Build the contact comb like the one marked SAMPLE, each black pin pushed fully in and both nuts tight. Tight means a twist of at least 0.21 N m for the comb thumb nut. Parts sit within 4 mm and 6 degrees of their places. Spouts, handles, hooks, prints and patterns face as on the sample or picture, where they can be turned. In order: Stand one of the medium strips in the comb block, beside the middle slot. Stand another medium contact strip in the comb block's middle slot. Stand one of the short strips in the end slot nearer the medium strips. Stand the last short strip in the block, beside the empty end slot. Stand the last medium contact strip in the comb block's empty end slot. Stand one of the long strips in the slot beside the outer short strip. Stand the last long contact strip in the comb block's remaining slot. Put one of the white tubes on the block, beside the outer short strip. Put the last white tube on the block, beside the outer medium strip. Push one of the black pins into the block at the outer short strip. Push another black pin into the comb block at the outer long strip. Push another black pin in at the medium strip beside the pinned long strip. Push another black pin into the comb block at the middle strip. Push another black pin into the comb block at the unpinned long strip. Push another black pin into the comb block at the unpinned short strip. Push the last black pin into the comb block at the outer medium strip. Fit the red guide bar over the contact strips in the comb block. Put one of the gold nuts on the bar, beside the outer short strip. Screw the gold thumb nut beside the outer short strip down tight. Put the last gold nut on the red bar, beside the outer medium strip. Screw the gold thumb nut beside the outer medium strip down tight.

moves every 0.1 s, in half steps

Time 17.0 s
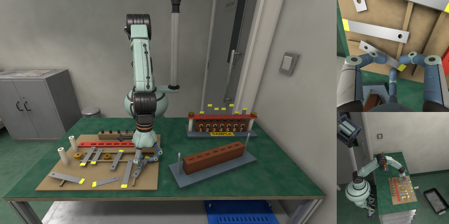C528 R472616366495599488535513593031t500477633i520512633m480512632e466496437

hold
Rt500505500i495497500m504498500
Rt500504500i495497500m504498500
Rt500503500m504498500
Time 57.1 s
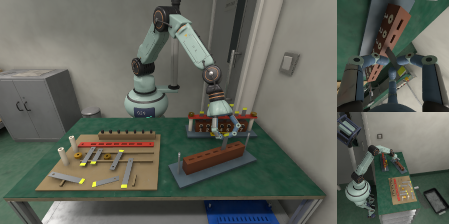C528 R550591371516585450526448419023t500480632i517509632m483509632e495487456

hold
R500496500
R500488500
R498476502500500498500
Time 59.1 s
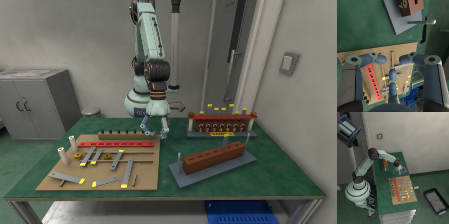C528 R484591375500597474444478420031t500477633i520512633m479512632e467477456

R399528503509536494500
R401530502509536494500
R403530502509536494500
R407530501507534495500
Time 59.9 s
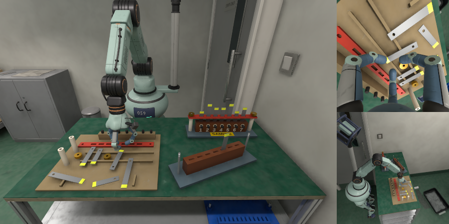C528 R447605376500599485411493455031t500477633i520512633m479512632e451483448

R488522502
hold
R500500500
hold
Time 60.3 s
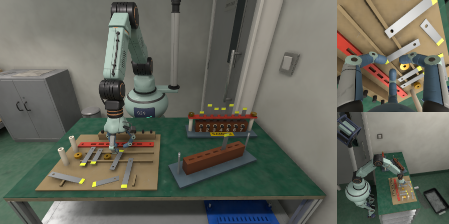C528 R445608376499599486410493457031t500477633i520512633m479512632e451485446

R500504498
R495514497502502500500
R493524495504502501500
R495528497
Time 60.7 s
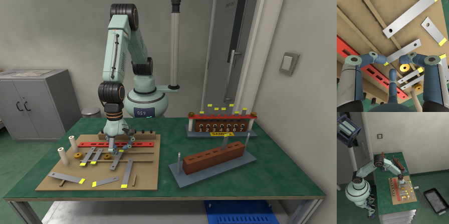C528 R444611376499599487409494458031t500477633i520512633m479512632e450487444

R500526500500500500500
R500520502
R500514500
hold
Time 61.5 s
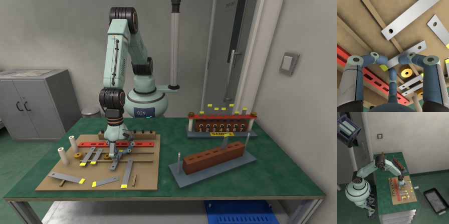C528 R444616375499599487409494458025t500481633i518510633m482510633e450490442

Rt500504500i495497500m504498500
Rt500501500m502499500
Rt500500499i498499498m503498498
Rt500501498i497498497m504497497
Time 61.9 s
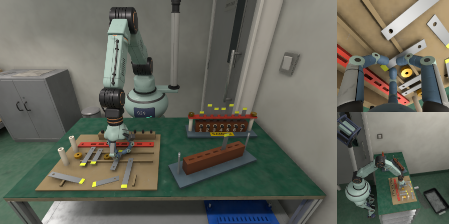C528 R444615375499599487409494458020t500481633i514508632m483510633e450490442

R500496500
R500490500t500504499i497498499m505496498
R499482496m504496498
R499474494
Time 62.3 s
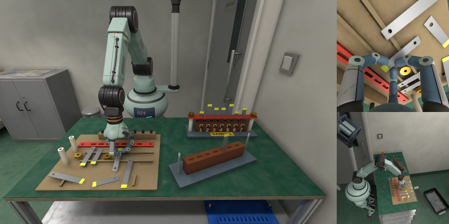C528 R444613375499599487409494458017t500482633i511506630m484511633e450489443

R500468488t500503498m503495497
R499462482
R498460478
R497460472
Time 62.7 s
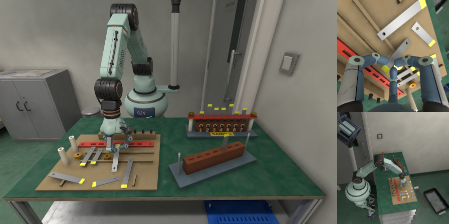C528 R444605372499599487409494458017t500481633i510506630m484511633e450486445

R497466470
R496470466
R497478470
R498482474
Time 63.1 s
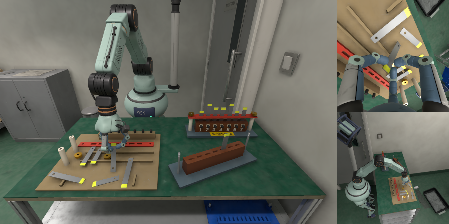C528 R443599365499599487409494458017t500481633i510506630m484511633e450487444

R499490482
hold
Rm502494498
hold
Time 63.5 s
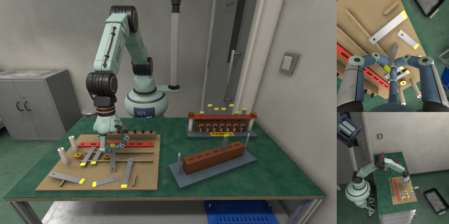C528 R443597363499599487409494458017t500481633i510506630m484510633e450488443

Rt500504497
R502492500498496502500t500505497i499499499m504494496
R506482497499488504500
R513482496499478506500m505494496
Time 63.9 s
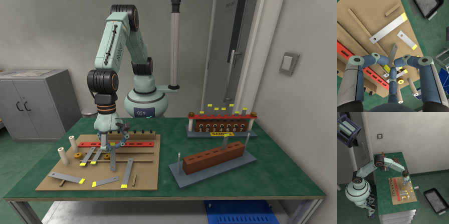C528 R444595362498599486412491452017t500481633i510505630m483510633e451487444

R517488493499472508500
R519494493498468511500
R521496490498464511500
R521496490498464511500
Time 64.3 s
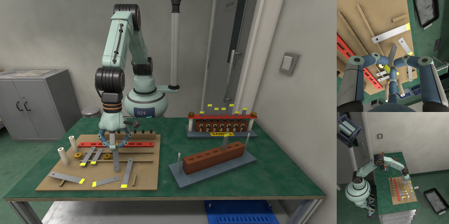C528 R447594361494599484426485435017t500481633i509505630m483510633e453487444

R523496490498466511500
R525496490498464511500
R525494490498464511500
R525492490497466509500
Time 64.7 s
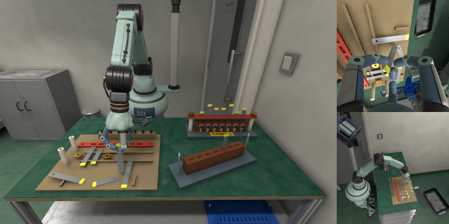C528 R453593358491598480450478416017t500481633i509505630m483510633e457487444

R524492488497464509500
R526492488498464511500
R529490489496466511500
R531488489496466511500
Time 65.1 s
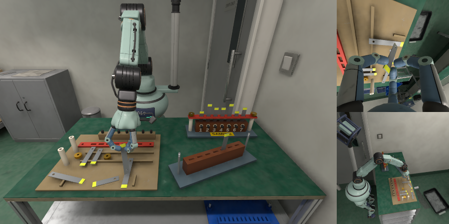C528 R459591355489596475476473407017t500481633i509505630m483510633e460486445

R531490489498464511500
R531490489498464512500
R531492491498466512500
R533490490496466513500
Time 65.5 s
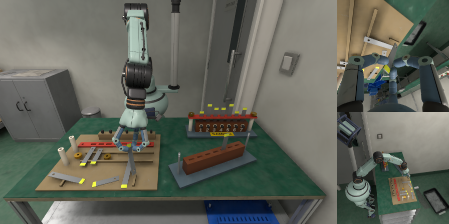C528 R465589353488595471501471404017t500481633i509505630m483510633e463486445

R533490488496464513500
R531490491498466511500
R531492491498466511500
R533490488498466511500
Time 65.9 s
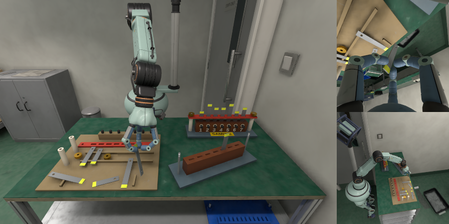C528 R472587351488593466529470409017t500481633i509505630m483510633e466486446

R531490489498464512500
R529490489496466513500
R527490489496466511500
R525490490498464511500
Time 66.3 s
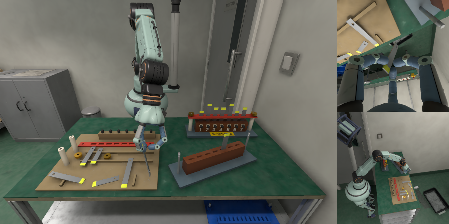C528 R479584348490591460558473423017t500481633i509505630m483510633e468485447

R524490488498464511500
R526490488498464511500
R527488489498466511500
R527488489498466511500
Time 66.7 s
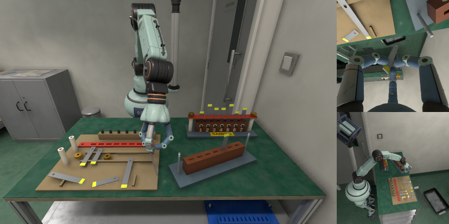C528 R485582345493590457578478442017t500481633i509505630m483510633e470486447

R527488489496464511500
R529490493496464511500
R534490496496466511500
R538490498496466511500
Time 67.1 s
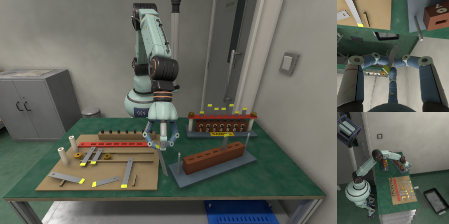C528 R492579343498588453592484466017t500481633i509505630m483510633e472486447

R545490501496464513500
R552492508496464513500
R557492513496466511500
R560492518496466513500
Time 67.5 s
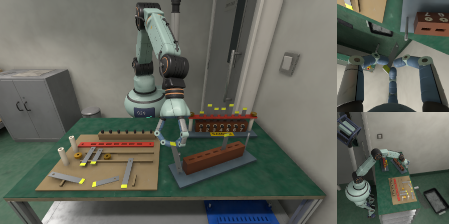C528 R504577345503587451599492492017t500481633i509505630m483510633e475485449

R562494522496466513500
R563494524498466512500
R561494528500466514500
R560494531502466514500
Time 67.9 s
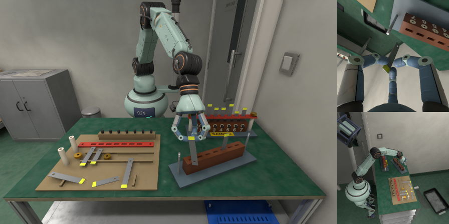C528 R516576350506587451599502515017t500481633i509505630m483510633e480484452

R558494533502464514500
R554494534504466512500
R550494534506466511500
R551494536506464513500
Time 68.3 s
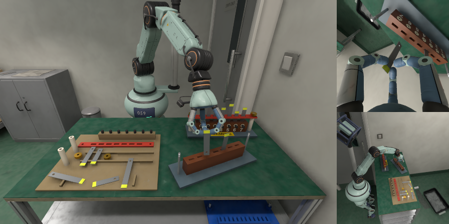C528 R529575359510589456589511544017t500481633i509505630m483510633e484483454

R546494535506466513500
R545498537506466511500
R542502536506468509500
R536510531505472507500
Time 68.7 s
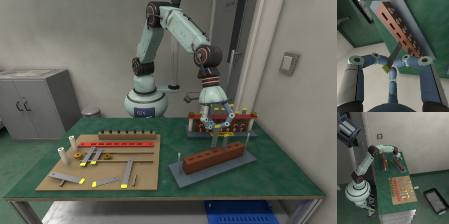C528 R539575367513592463575516565017t500481633i509505630m483510633e487483456

R526520522505478505500
R514518514502486502500
hold
hold
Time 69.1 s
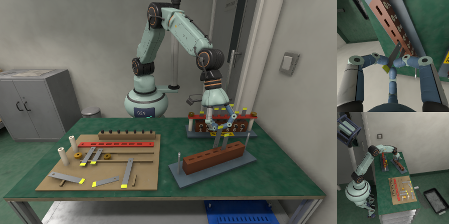C528 R542578369514593465568516571017t500481633i509505630m483510633e489484456

hold
hold
R500506500496494499500
R500510500492490499500
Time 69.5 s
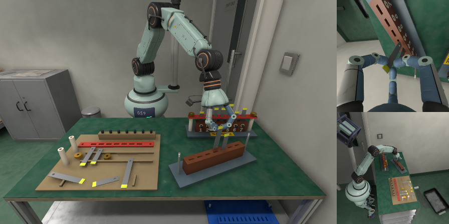C528 R542579369516592464566517573017t500481633i509505630m483510633e488484456

R500512500489488498500
R500510500489488498500
R498506500492492499500
hold
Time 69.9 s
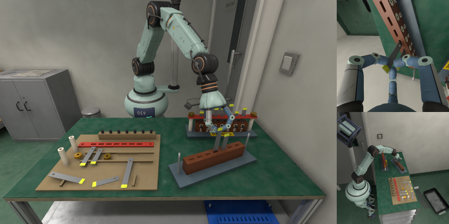C528 R542580369519589459562521576017t500481633i509505630m483510633e487482457

hold
hold
R500500500500500498500
R500502502497500496500
R500504502
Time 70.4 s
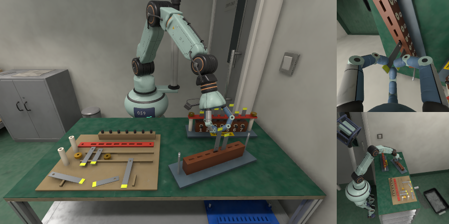C528 R542581369520589459562521576017t500481633i509505630m483510633e487482457

R500506502498500500500
R500510500
R500510500
R500510500
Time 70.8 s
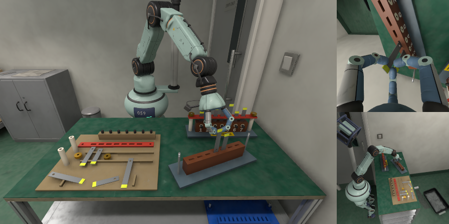C528 R542583369520588458562522575017t500481633i509505630m483510633e487483457

R498510500
R500510500
R500508500
R500508500
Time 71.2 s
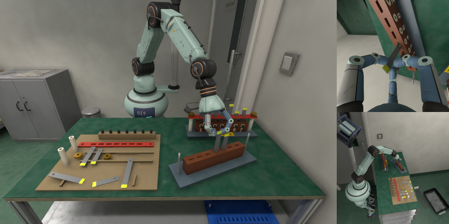C528 R542585369520588458562522575017t500481633i509505630m483510633e488483456

R500508500
R500506500
hold
hold
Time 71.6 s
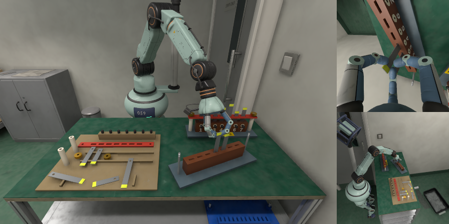C528 R542586369520588458562522575017t500481633i509505630m483510633e488484456

R500500500t500503498m503495497
Rt500501499m501498499
Rt500499500i501501500m499501500
Rt500497500i503502500m497502500
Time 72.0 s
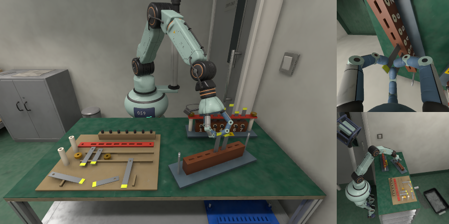C528 R542586369520588458562522575017t500481633i510505629m483510633e488484456

Rt500496500i504502500m496502500
Rt500498500i506503501m499501500
Ri506503502
hold
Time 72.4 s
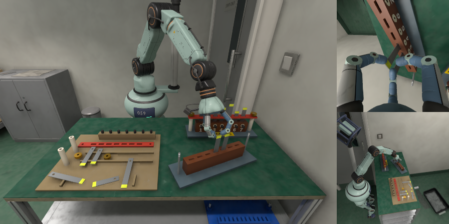C528 R542586369520588458562522575024t500478633i514508630m481511633e488484456

Ri503502502
R500492500
R498480500500502500500
R490472500502506498500i501501501
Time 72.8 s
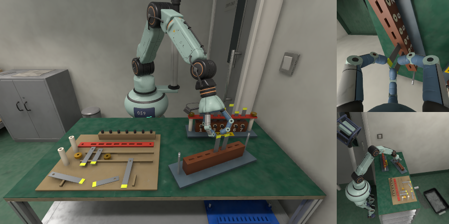C528 R542584369520588458562522575027t500478633i518510632m481511633e488483456

R477470498506512497500
R458484493510520496500
R443498487512526496500
R432506483513530496500
